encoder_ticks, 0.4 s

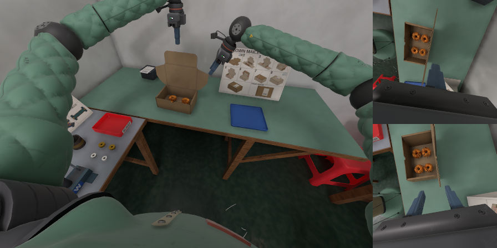R joints 88 30 -78 93 -81 76 -26, 838 31 236, 4 44 -90, 100 -3 3, 50. L joints 99 38 -81 81 95 -105 -52, 899 238 344, 0 -1 -100, 99 -10 0, 0. Torso joints 594. Base. Camera 143 18 551, 65 15 -75, 22 -98 0
3055,2387,1156,3103,1121,2914,1747,50,3179,2478,1127,2964,3129,854,1459,0,594,0,0,2048

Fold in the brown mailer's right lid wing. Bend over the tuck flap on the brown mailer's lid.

3052,2391,1163,3094,1121,2900,1781,50,3178,2461,1129,2967,3124,852,1477,0,594,0,0,2048
